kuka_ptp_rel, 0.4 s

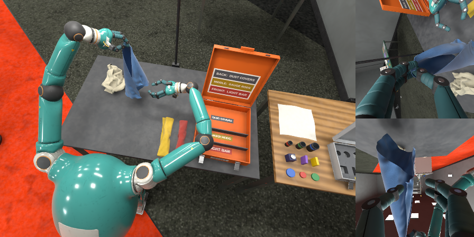R joints 116 84 -69 82 164 -67 -161, 579 -157 256, 2 94 -33, -100 2 -1, 44, tips 0 -31 146, 12 30 147, -12 30 147. L joints 156 39 -56 45 -89 85 -172, 635 -28 499, 58 -52 -63, -48 41 -78, 0, tips 0 1 145, 12 -2 146, -12 -6 147. Torso joints 317. Base. Camera -39 -367 1124, 46 3 -89, 17 -99 5

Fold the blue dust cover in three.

R: GRIP(43.4)
L: GRIP(0.6)
